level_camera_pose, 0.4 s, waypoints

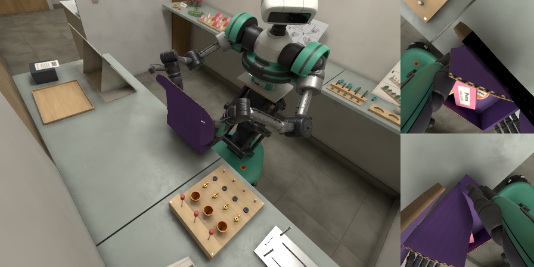R -10 604 728, 62 38 -69, -29 92 24, 30, tips 56 104 74, 27 144 96, 4 154 102, -18 145 97, -40 123 85. L 86 608 627, -61 38 70, -22 -93 31, 29, tips 56 -104 74, 27 -143 97, 4 -153 102, -17 -145 98, -40 -123 85. Base. Camera 1574, 8 73 68, 99 -11 0
R498651432562538431471592524030t500500500i500500500m500500500r500500500l500500500 L522652407439538570478407531029t500500500i500500500m500500500r500500500l500500500 B500500500

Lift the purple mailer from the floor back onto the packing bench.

R497651428563533430473594520015t500501500i499498502m501476520r500498501 L518652406438533571481406528015i500503503m500521517r500499499
